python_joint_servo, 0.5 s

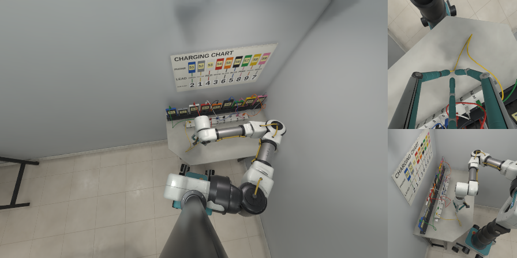R joints 75 26 -93 137 74 -94 69, 333 22 94, -1 0 -100, 74 67 -1, 15, tips 0 -14 199, 12 7 200, -12 7 199. Torso joints 428. Base. Camera 38 5 1077, 35 7 -93, 20 -98 0
arm.servo_j([1.314, 0.449, -1.617, 2.396, 1.294, -1.643, 1.206])
arm.gripper.move(0.015)
arm.move_thumb(0.000, -0.014, 0.199)
arm.move_index(0.012, 0.007, 0.200)
arm.move_middle(-0.012, 0.007, 0.199)
torso.move(0.428)
base.move(0.000, 0.000, 0.000)

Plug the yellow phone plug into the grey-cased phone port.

arm.servo_j([1.263, 0.422, -1.635, 2.328, 1.238, -1.721, 1.767])
torso.move(0.429)
